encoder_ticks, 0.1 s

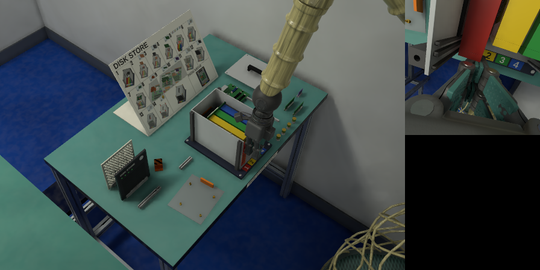R joints 135 5 1 123 22 -8 9, 617 -216 97, 8 12 -99, -55 -82 -15, 0. Torso joints 696. Base. Camera 699 627 1187, 6 -63 -77, -99 -10 0
3589,2108,2054,3450,2297,1954,2148,0,696,0,0,2048

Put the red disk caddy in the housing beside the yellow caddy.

3582,2110,2045,3426,2292,1937,2146,0,696,0,0,2048
